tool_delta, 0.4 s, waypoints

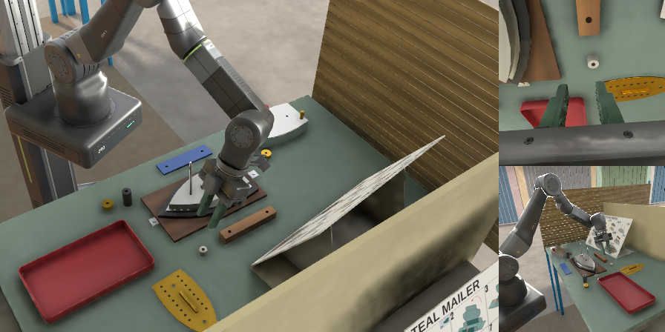R -23 943 800, -32 91 -25, 60 0 -80, 32. Base. Camera 1036, 5 70 71, 100 -7 0

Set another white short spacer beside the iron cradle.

R545425377500500500500 B500500500
